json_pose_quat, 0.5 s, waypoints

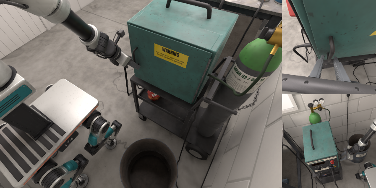R 493 -299 737, 54 -14 -83, -26 -97 0, 34. Camera 50 -690 1327, 43 36 -83, 57 -82 -6
{"arm": {"position": [0.493, -0.299, 0.737], "rotation": [0.036, 0.948, -0.125, 0.292], "gripper": 0.034}}

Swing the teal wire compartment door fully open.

{"arm": {"position": [0.494, -0.300, 0.738], "gripper": 0.002}}
